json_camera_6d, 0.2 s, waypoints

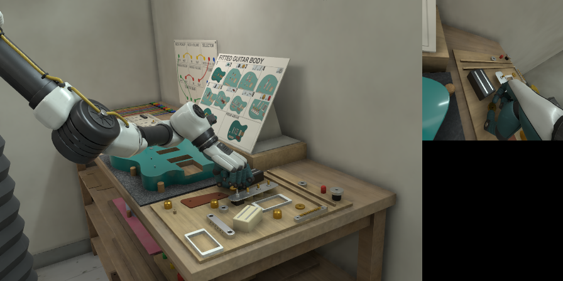R 60 132 997, 7 95 30, 92 5 -38, 8, tips 18 30 107, 18 63 108, 7 44 67, -10 42 59, -22 41 53. Base. Camera 1272, -7 -95 -30
{"arm": {"position": [0.060, 0.132, 0.997], "rotation": [0.376, -0.300, 0.877, 0.924, 0.049, -0.380], "gripper": 0.008, "thumb": [0.018, 0.030, 0.107], "index": [0.018, 0.063, 0.108], "middle": [0.007, 0.044, 0.067], "ring": [-0.010, 0.042, 0.059], "little": [-0.022, 0.041, 0.053]}, "base": [0.000, 0.000, 0.000]}

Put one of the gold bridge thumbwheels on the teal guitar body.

{"arm": {"position": [0.044, 0.064, 0.998], "rotation": [0.376, -0.300, 0.877, 0.924, 0.048, -0.380], "gripper": 0.000, "thumb": [0.018, 0.033, 0.105], "index": [0.019, 0.059, 0.107], "middle": [0.007, 0.045, 0.065], "ring": [-0.011, 0.042, 0.058], "little": [-0.021, 0.041, 0.052]}, "base": [0.000, 0.000, 0.001]}
